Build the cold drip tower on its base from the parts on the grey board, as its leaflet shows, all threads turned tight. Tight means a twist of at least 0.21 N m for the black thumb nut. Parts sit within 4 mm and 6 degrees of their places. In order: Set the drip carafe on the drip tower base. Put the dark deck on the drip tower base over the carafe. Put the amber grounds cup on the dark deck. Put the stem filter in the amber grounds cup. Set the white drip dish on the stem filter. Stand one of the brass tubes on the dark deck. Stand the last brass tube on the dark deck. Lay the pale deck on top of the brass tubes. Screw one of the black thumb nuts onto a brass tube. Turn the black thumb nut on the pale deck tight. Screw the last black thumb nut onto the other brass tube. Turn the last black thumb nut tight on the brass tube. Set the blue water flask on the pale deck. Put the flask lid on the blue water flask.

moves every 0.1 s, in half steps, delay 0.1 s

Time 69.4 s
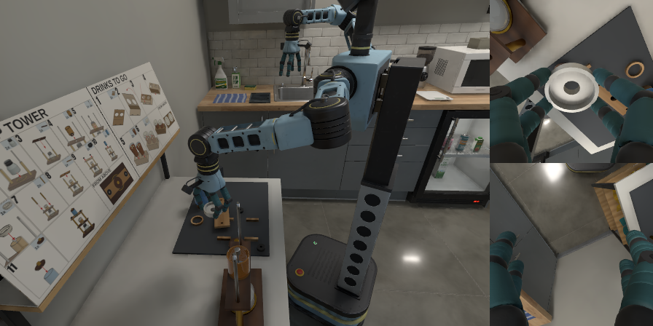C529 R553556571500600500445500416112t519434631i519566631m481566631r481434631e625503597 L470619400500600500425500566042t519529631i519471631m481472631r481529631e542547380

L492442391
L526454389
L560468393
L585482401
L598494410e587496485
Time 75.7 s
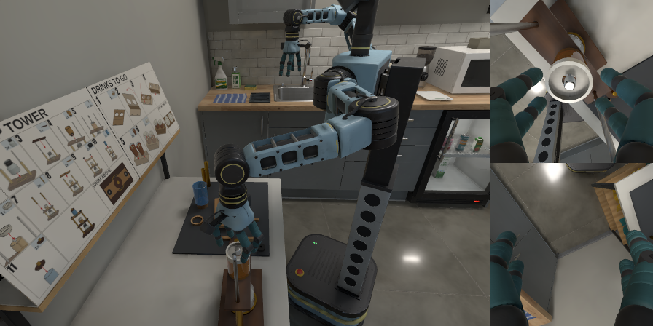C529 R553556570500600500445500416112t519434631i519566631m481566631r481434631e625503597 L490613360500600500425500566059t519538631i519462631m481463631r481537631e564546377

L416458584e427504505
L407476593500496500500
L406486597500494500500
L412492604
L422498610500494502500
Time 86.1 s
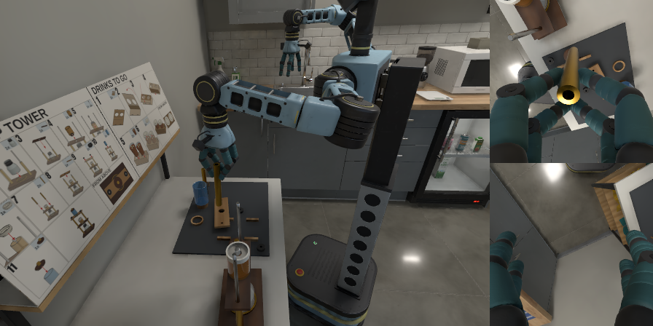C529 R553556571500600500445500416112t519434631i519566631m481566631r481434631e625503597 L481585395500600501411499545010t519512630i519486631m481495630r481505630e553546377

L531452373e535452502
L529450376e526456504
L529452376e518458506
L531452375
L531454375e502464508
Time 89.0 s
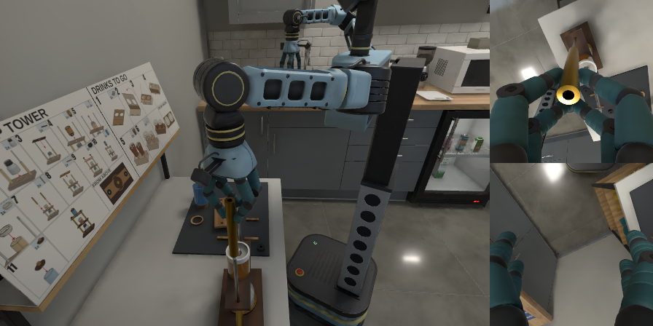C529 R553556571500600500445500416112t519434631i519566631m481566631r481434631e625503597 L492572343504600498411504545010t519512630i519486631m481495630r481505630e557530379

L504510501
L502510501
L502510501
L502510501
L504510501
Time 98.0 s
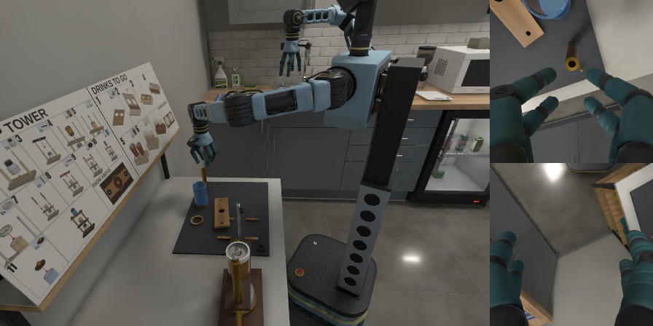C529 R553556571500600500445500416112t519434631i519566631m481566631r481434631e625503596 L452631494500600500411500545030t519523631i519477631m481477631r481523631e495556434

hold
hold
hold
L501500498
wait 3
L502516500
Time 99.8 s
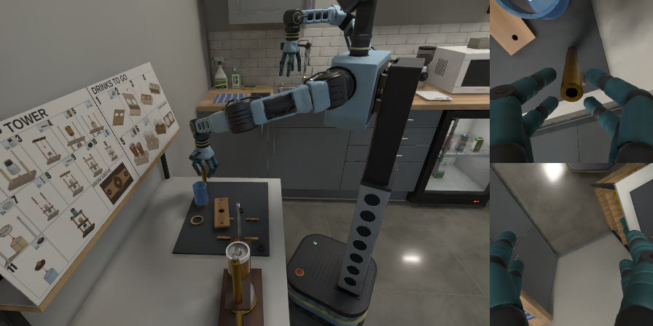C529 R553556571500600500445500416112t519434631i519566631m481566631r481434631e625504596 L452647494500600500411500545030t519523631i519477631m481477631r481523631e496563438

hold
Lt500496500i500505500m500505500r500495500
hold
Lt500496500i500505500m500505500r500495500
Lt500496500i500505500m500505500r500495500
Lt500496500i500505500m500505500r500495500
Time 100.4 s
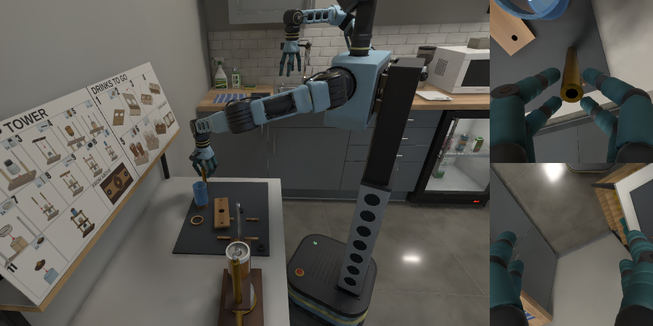C529 R553556571500600500445500416112t519434631i519566631m481566631r481434631e625504597 L452647494500600500411500545021t519519631i519481631m481482631r481518631e496563438

Lt500496500i500505500m500505500r500495500
Lt500496500i500505500m500505500r500495500
Lt500498500i500503500m500505500r500495500
Lt500501500i500500499m500505500r500495500
Li500500499m500505500r500495500
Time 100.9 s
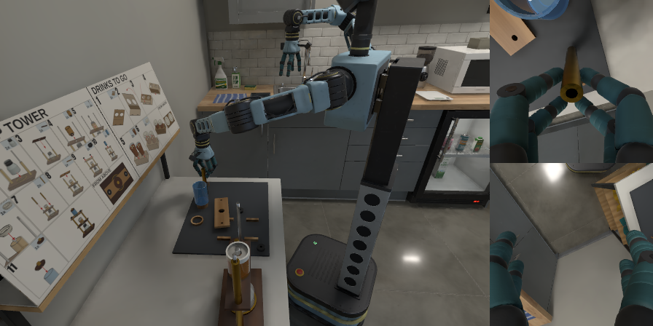C529 R553556571500600500445500416112t519434631i519566631m481566631r481434631e625504597 L452647494500600500411500545014t519515631i519485632m481489631r481511631e496563438

Lm500505500r500495500
Lm500505500r500495500
Lt500496499i500507498m500505498r500495498
Lt500488496i500518493m500515492r500485492
Lt500481492i500527486m500524484r500475484
Lt500481491i500528485m500526483r500474483
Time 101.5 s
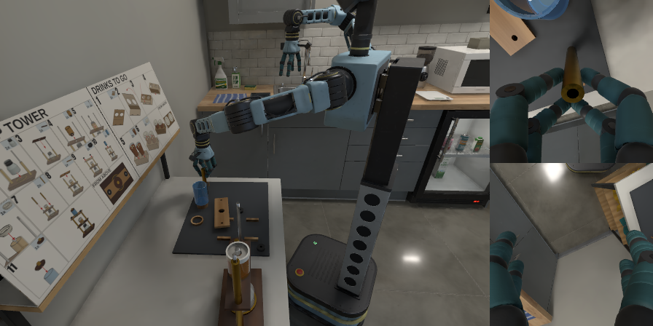C529 R553556571500600500445500416112t519434631i519566631m481566631r481434631e625504597 L452647494500600500411500545012t519515631i519487631m481494631r481506631e496563438

L502496500
L502480500
L502460500
L502442500
L504430499
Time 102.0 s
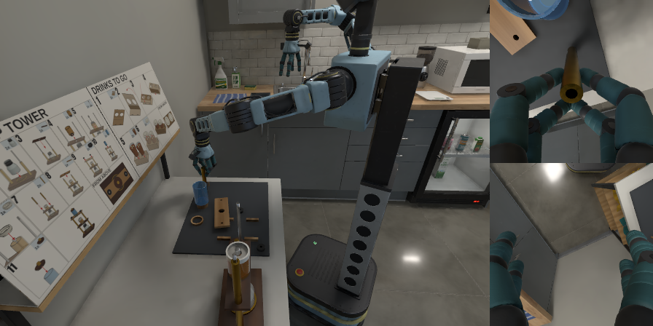C529 R553556571500600500445500416112t519434631i519566631m481566631r481434631e625504596 L451644494500600500411500545010t519514630i519487631m481495630r481505630e496562437

L503408497
L506390492
L515384470
L526386446e513454433
L536398421e522456414
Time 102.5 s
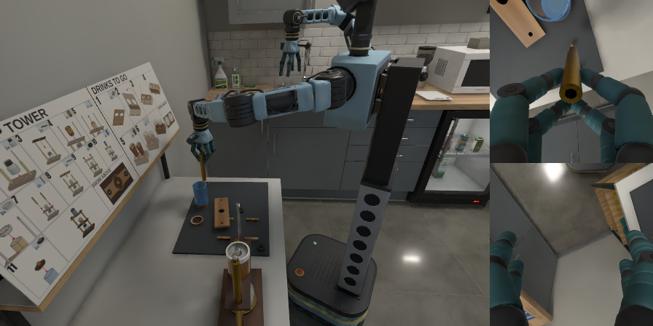C529 R553556571500600500445500416112t519434631i519566631m481566631r481434631e625504597 L452625493499600500411499545010t519513630i519487631m481495630r481505630e496554431

L543408407
L547416398
L549418396
L551420395
L549422396
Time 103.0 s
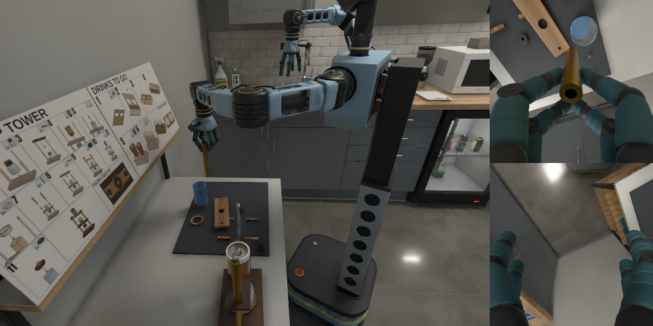C529 R553556571500600500445500416112t519434631i519566631m481566631r481434631e625503597 L461605474499600501411498545010t519513630i519487631m481495630r481505630e504547410

L546422392
L541424391
L538424388
L534426387
L529428384
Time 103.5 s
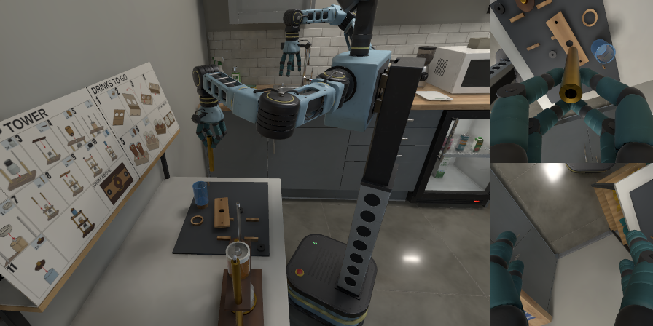C529 R553556571500600500445500416112t519434631i519566631m481566631r481434631e625503597 L470589451499600501411499545010t519513630i519487631m481495630r481505630e519546393

L525430383
L523430381
L523430381
Re498500500 L526434380e555486474
Re498500500 L530440377i500528484e566466474
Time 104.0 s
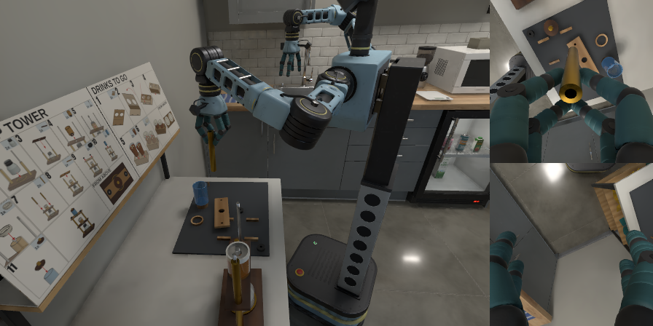C529 R553556571500600500445500416112t519434631i519566631m481566631r481434631e625503597 L475574426499600501411499545010t519513630i519487631m481495630r481505630e532548384

L540454375e584454471
L550468375e595450475
L561488378e611442481
L567504385e615440490
L563514402e607440501
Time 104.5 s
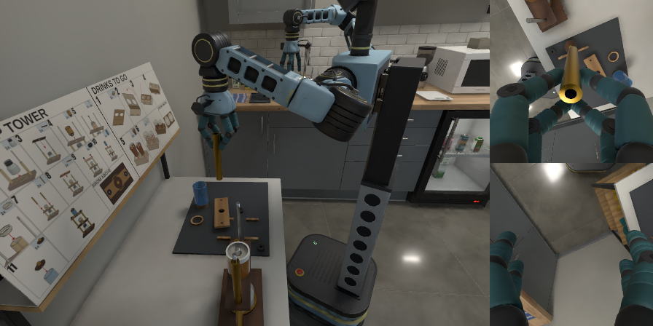C529 R553556571500600500445500416112t519434631i519566631m481566631r481434631e625503597 L483566400500600501411500545010t519513630i519487631m481495630r481505630e551540378

L555516423e584454506
L541512447
L527508467
hold
hold
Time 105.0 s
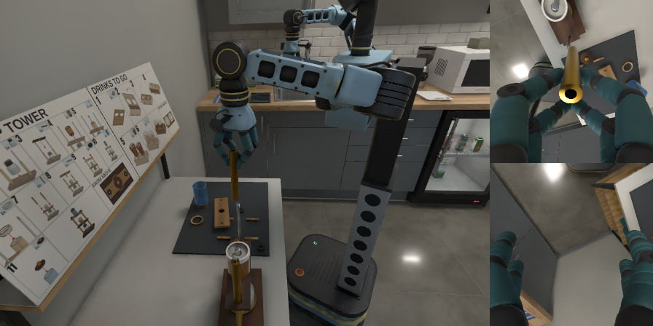C529 R553556571500600500445500416112t519434631i519566631m481566631r481434631e625503597 L493569384500600500411500545010t519513630i519487631m481495630r481505630e567532379

hold
L504498501
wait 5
L505496503
hold
hold
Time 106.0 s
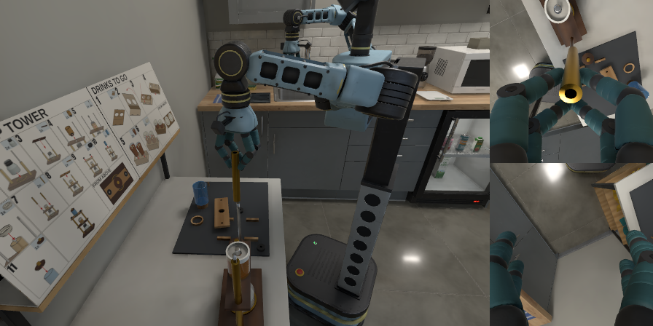C529 R553556571500600500445500416112t519434631i519566631m481566631r481434631e625503597 L494569383500600500411500545010t519513630i519487631m481495630r481505630e568532379

hold
hold
L502502501498500499500
L502506500497500497500
L502510501497500497500
L502510501
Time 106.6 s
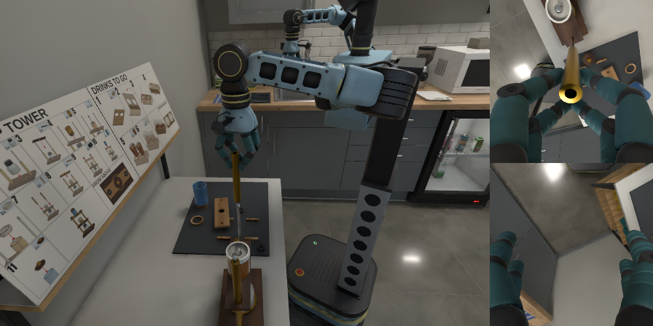C529 R553556571500600500445500416112t519434631i519566631m481566631r481434631e625503597 L494570383501600499411502545010t519513630i519487631m481495630r481505630e568532379

L502510501
L504510501t500483492i500529483
L504510501
L504510501
L504510501
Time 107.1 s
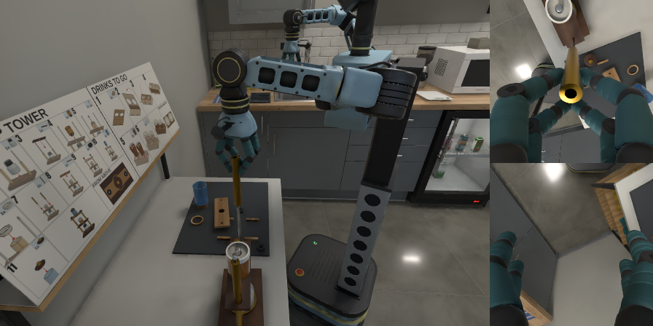C529 R553556571500600500445500416112t519434631i519566631m481566631r481434631e625503597 L494573383502600499411502545010t519514630i519487631m481495630r481505630e568532379

L502510501
L502510501
L502510501
L504510501
L504510499
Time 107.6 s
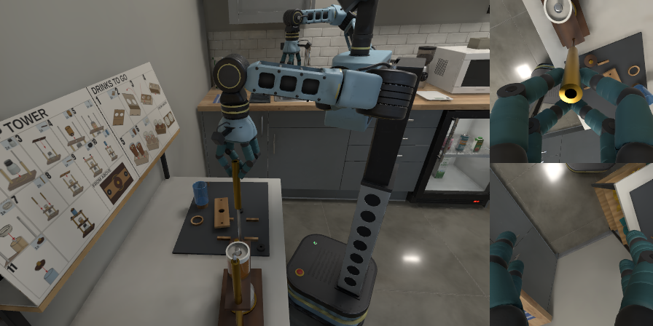C529 R553556571500600500445500416112t519434631i519566631m481566631r481434631e625503597 L494576383502600499411502545010t519514630i519487631m481495630r481505630e568532379

L504510499
L504510501
hold
L502502501
hold
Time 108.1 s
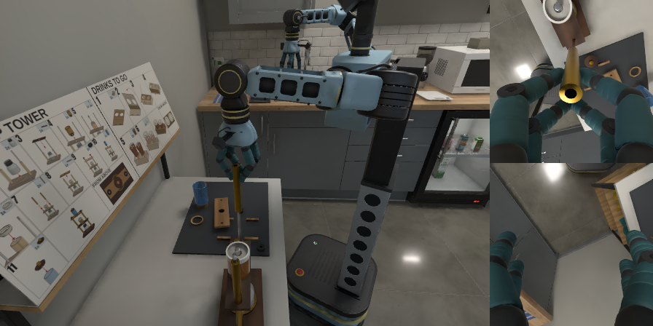C529 R553556571500600500445500416112t519434631i519566631m481566631r481434631e625503597 L494578383502600499411502545010t519514630i519487631m481495630r481505630e569533379

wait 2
L504514501
L504534501
L504552501
L504560501t499484493
L504564501e501514498
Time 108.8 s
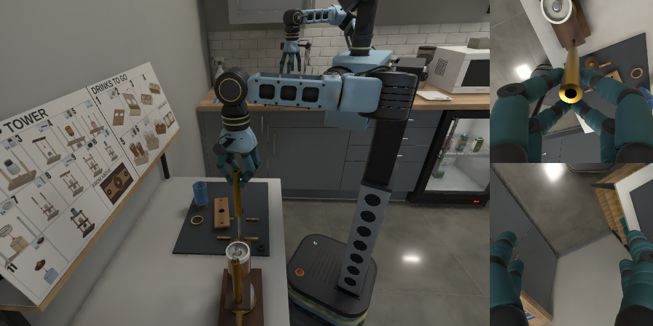C529 R553556571500600500445500416112t519434631i519566631m481566631r481434631e625503597 L494583383502600499411503545010t519514630i519487631m481495630r481505630e569533379

L502566501e503514497
L502566501e497516497
L504562501
L504554501
L504542501
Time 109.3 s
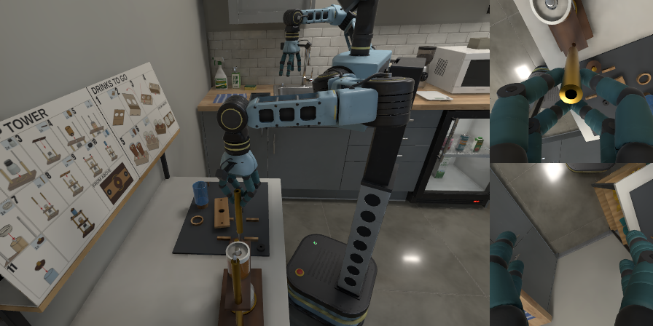C529 R553556571500600500445500416112t519434631i519566631m481566631r481434631e625503597 L494598383502600499411503545010t518514630i519487631m481495630r481505630e569536378

L502530501
L502522501
L504516501
L504514501
L504512501
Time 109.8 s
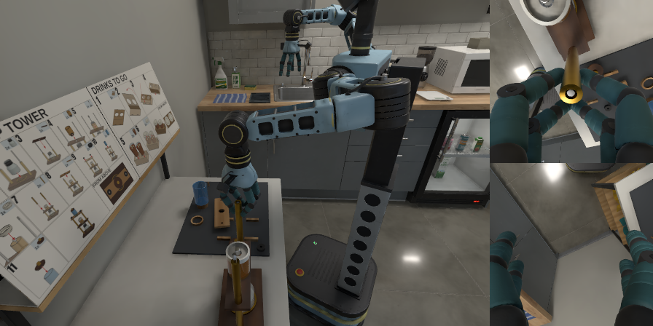C529 R553556571500600500445500416112t519434631i519566631m481566631r481434631e625503597 L494605383502600499411502545010t518514630i519487631m481495630r481505630e568537378

L502514501
L504514501
L504514501
L504512501
L502512501
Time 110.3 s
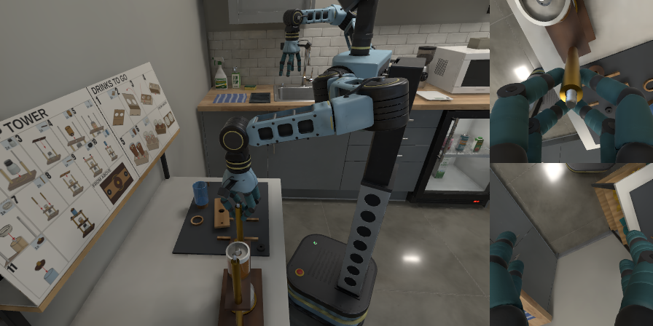C529 R553556571500600500445500416112t519434631i519566631m481566631r481434631e625503597 L494609383502600499411502545010t518514630i519487631m481495630r481505630e567537378

hold
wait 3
Lt500492497i500516493m500513493r500486493
Lt500501500i500501500m500499500r500499500
Lt500502500i500498500m500498500r500502500
Lt500504500i500496500m500496500r500504500
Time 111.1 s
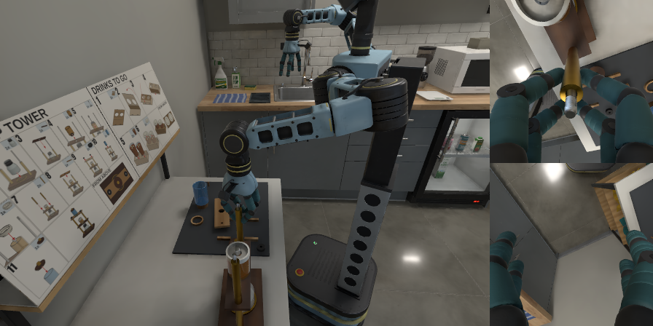C529 R553556571500600500445500416112t519434631i519566631m481566631r481434631e625503597 L494611383502600499411502545012t518515630i519487631m481494630r481505631e567537378

L504500499t500510500i500489500m500486500r500516500
Lt500524500i500476499m500474500r500527500
Lt500526500i500473500m500468501r500533500
L502498501t500518500i500480500m500475500
hold
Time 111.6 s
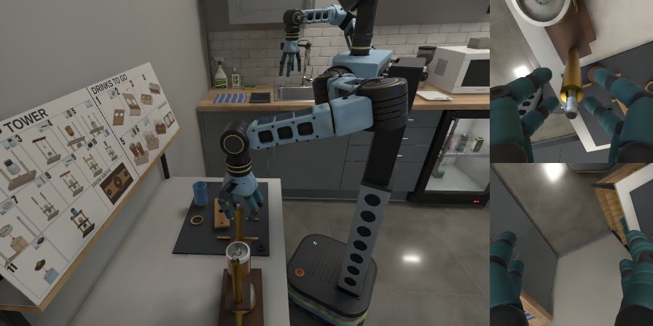C529 R553556571500600500445500416112t519434631i519566631m481566631r481434631e625503597 L494611383502600499411502545052t518536631i519467631m481472631r481528631e567537378

hold
hold
hold
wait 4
L500494508
L495486522
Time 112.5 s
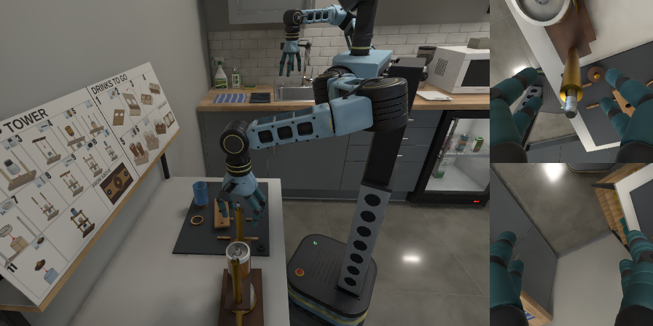C529 R553556571500600500445500416112t519434631i519566631m481566631r481434631e625503597 L494611383502600499411502545070t518543631i519457631m481458631r481542631e567537378

L488494544498498500500e481508498
L482520568498492500500
L476546586498486500500
L474564595499482502500
L472570597499478502500
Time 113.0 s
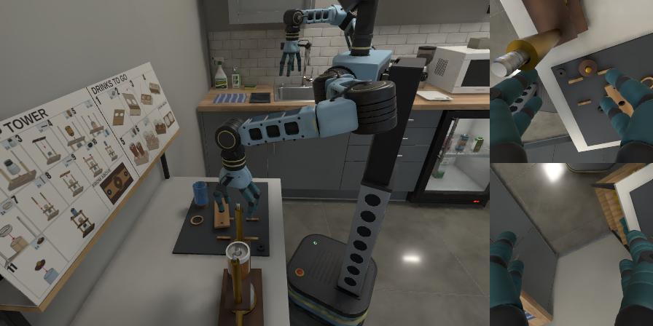C529 R553556571500600500445500416112t519434631i519566631m481566631r481434631e625503597 L490614395502600497408503540070t518543631i519457631m481458631r481543631e562538377

L472572595497476503500
L472572595497474503500
L472572595497474505500
L474572595497472505500
L474572595497472505500
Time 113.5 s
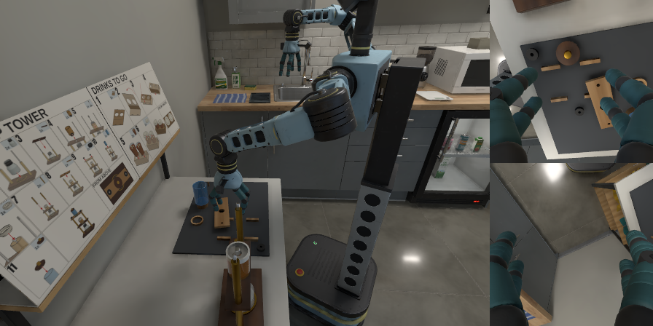C529 R553556571500600500445500416112t519434631i519566631m481566631r481434631e625503597 L483630415501600495403502523070t518543631i519457631m481458631r481543631e543542380

L474574597497472503500
L472574595497472503500
L472572595497472503500
L472572595497474503500
L474570595497478503500
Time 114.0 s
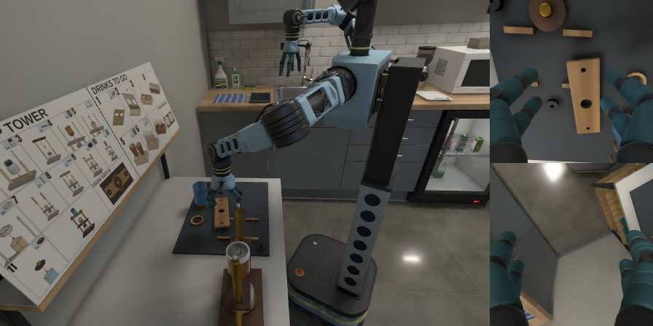C529 R553556571500600500445500416112t519434631i519566631m481566631r481434631e625503597 L476647436502600492400502502070t518543631i519457631m481458631r481543631e522551390

L475568591497482503500
L478560579499486502500e443540578
L481548564e456530566
L488530542
L495514522
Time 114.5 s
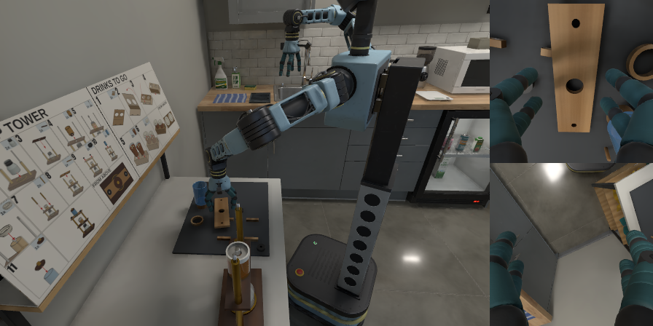C529 R553556571500600500445500416112t519434631i519566631m481566631r481434631e625503597 L471660453502600491400501490070t518543631i519457631m481458631r481543631e507560407

L500504508
hold
hold
hold
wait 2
L501498498
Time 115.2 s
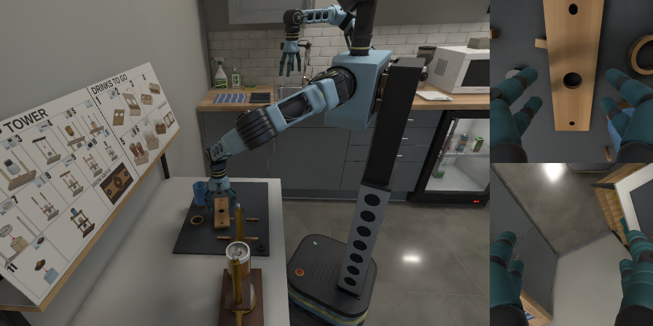C529 R553556571500600500445500416112t519434631i519566631m481566631r481434631e625503597 L470661455501600491400501490070t518543631i519457631m481458631r481543631e506561409

hold
hold
hold
L502518500499498502500
L502534500
L502538500
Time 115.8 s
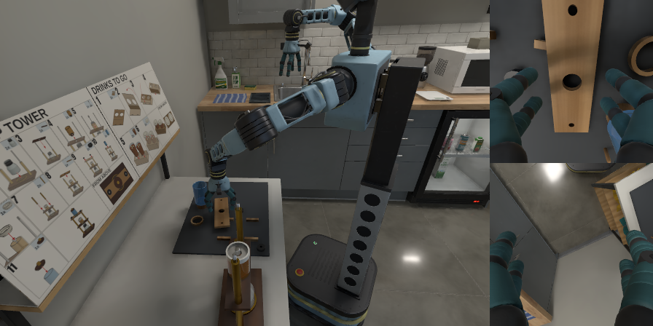C529 R553556571500600500445500416112t519434631i519566631m481566631r481434631e625503597 L470663454501600490401500490070t518543631i519457631m481458631r481543631e506562410

L500530500
L502516500
hold
L502500500
hold
hold
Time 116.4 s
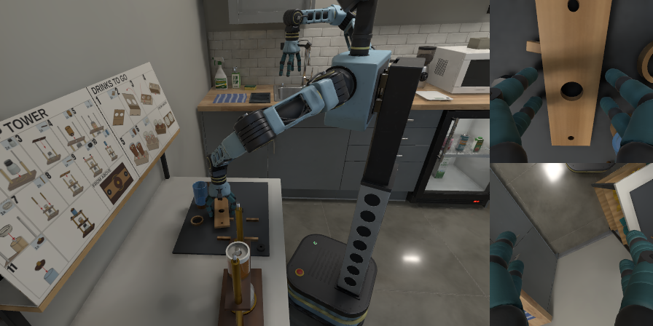C529 R553556571500600500445500416112t519434631i519566631m481566631r481434631e625503597 L470668454501600490401500489070t518543631i519457631m481458631r481543631e505564412

Lt501489500i500511500m500505500r500494500
hold
Lt500495500m500505500
Lt500499500i500500499m500505500r500495500
Li500499500m500505500r500495500
Lt500499500m500505500r500495500
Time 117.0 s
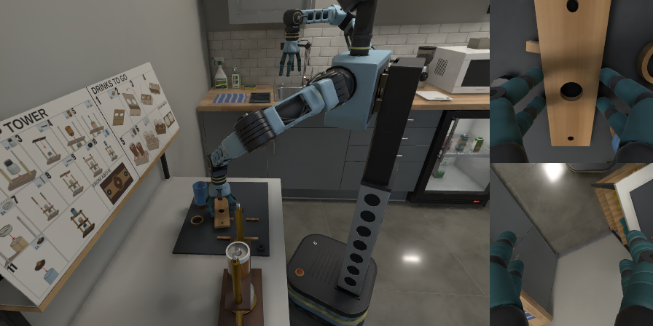C529 R553556571500600500445500416112t519434631i519566631m481566631r481434631e625503597 L470668454501600490401500489056t519536631i519464631m481463631r481536631e505564412

Lt500497500i500506500
Lt500493499i500512499m500510499r500490499
Lt500489498i500519497m500517497r500484497
Lt500489498m500518497r500483497
L502490500
L502474500
L502448500
L505420497
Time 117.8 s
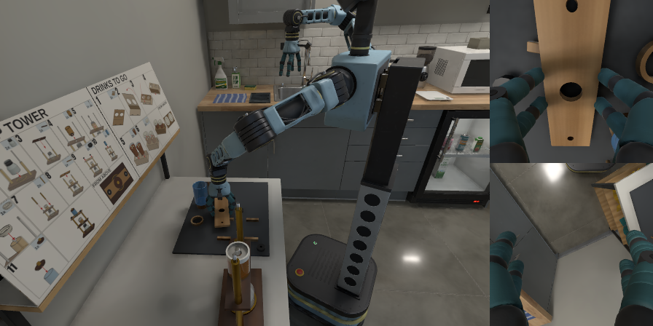C529 R553556571500600500445500416112t519434631i519566631m481566631r481434631e625503597 L470667454501600490401500489053t519534631i519465631m481465631r481534631e505564411

L510398489500502500500
L514380480502502500500
L519374469502502500500
L526376455502502500500
L533380442502504500500
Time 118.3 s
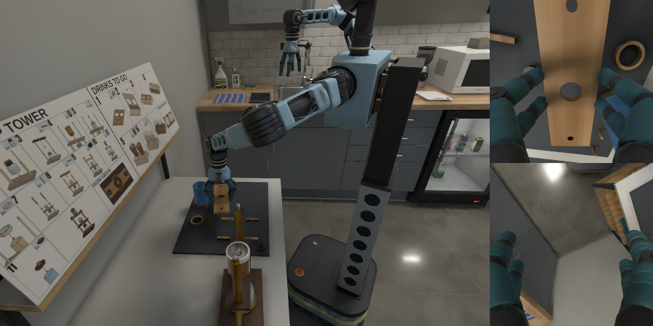C529 R553556571500600500445500416112t519434631i519566631m481566631r481434631e625503597 L472646451500600491400499490053t519534631i519465631m481465631r481534631e511555401

L537386433
L540388428501504498500
L542390426501504498500e589478441
L542392426503504497500e594486448
L541392424503506497500
